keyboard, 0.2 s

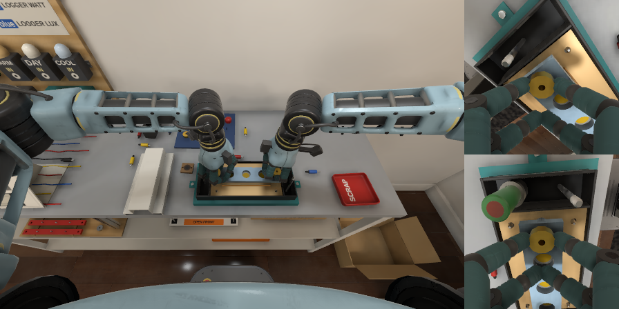R 111 473 273, -11 99 0, -6 0 -100, 19, tips 18 -17 130, 19 18 131, -19 6 126, -19 -5 126. L -33 473 260, 8 99 -7, 65 0 76, 19, tips 19 18 130, 19 -18 131, -19 -6 126, -19 5 126. Base. Head 0 55. Camera 1362, 0 82 57, 100 0 0

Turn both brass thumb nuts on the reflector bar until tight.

R> d1 w3 e13 x15 thumb 0 -2 0 index 0 3 2 middle 0 3 2 ring 0 -4 2 L> a4 s3 e13 x14 thumb 0 2 1 index 0 -4 2 middle 0 -1 2 ring 0 3 2
